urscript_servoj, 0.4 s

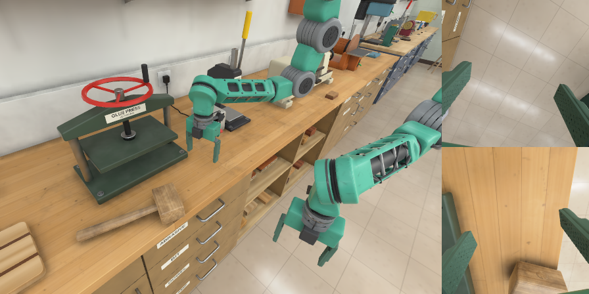R joints 32 -18 17 98 139 120 107, 307 -429 973, 0 0 -100, 0 100 0, 104. L joints -29 25 -3 70 143 112 172, 477 -25 973, 0 0 -100, 0 100 0, 104. Torso joints 538. Base. Camera 840 -82 1499, -70 -36 -61, -50 86 7
servoj([0.5625, -0.3179, 0.3041, 1.7126, 2.4243, 2.0987, 1.8629]) # right
rq_move(0) # right
servoj([-0.5009, 0.4386, -0.0446, 1.2148, 2.5005, 1.9632, 3.0001]) # left
rq_move(0) # left
set_torso([0.538])
set_base([0.000, 0.000, 0.0000])

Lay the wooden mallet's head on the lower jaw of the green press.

servoj([0.5642, -0.3185, 0.3042, 1.7133, 2.4252, 2.0988, 1.8613]) # right
servoj([-0.5019, 0.4384, -0.0448, 1.2143, 2.4990, 1.9642, 3.0006]) # left
set_base([-0.008, -0.029, 0.1337])
